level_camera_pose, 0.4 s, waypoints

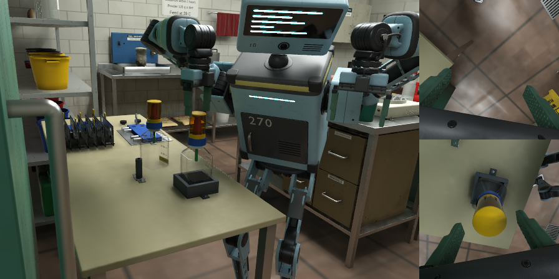R -27 209 1001, 0 100 1, 57 -1 82, 80. L 399 191 876, 0 100 0, 89 0 -45, 110. Base. Camera 472, 1 29 96, 100 -4 0
R493552500500600501557499582080 L600548469500600500589500455110 B500500500

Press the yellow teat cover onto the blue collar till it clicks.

R500537507500600501557499582080
